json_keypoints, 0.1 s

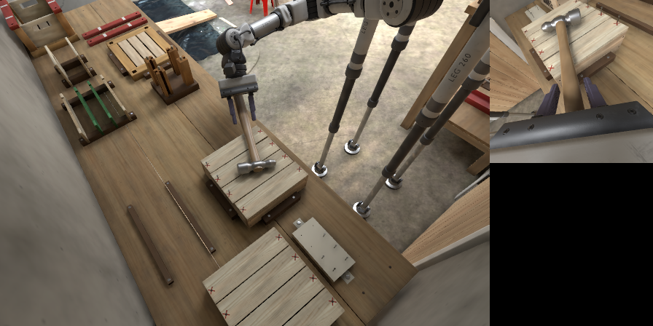R 640 -149 69, 33 70 -64, 90 -43 0, 47. Base. Camera 932 329 686, -27 -47 -84, -81 59 -7
{"arm": {"points": [600.2, -232.2, 145.7, 609.6, -134.3, 69.3, 670.1, -162.8, 69.4]}, "base": [0.0, 0.0, 0.000]}

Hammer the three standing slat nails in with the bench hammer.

{"arm": {"points": [599.1, -231.5, 145.1, 608.4, -134.2, 67.8, 668.8, -162.8, 68.0]}, "base": [0.0, -0.1, 0.000]}
